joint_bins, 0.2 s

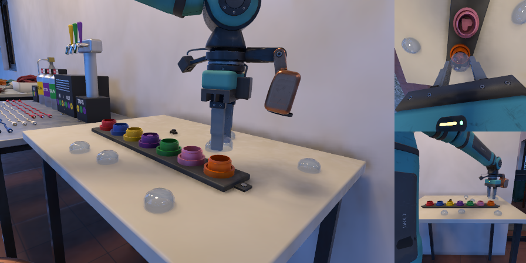R joints 57 1 105 0 74 23, 387 -503 76, 0 0 -100, 99 17 0, 44. Camera 0 -680 191, 84 50 -23, 52 -86 4

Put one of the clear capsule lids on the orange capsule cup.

128 129 130 128 125 128 92
